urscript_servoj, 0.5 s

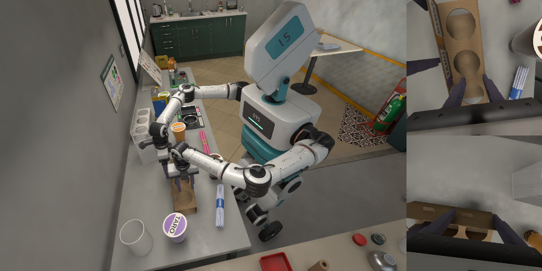R joints 95 24 -97 70 -84 87 -118, 564 -147 85, 1 0 -100, -27 -96 0, 111. L joints 93 7 -94 69 93 -86 -44, 525 2 74, 3 -1 -100, -96 26 -3, 51. Torso joints 327. Base. Camera 644 498 862, -31 -67 -68, -89 46 -5
servoj([1.6668, 0.4150, -1.6986, 1.2242, -1.4613, 1.5144, -2.0675]) # right
rq_move(34) # right
servoj([1.6171, 0.1216, -1.6428, 1.2007, 1.6203, -1.5066, -0.7619]) # left
rq_move(154) # left
set_torso([0.327])
set_base([0.000, 0.000, 0.0000])

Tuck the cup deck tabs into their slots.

servoj([1.7204, 0.4171, -1.6774, 1.1596, -1.4282, 1.5829, -2.1011]) # right
servoj([1.6858, 0.1534, -1.6138, 1.1903, 1.6570, -1.5648, -0.7974]) # left
rq_move(92) # left
set_torso([0.329])
set_base([0.000, 0.000, 0.0005])
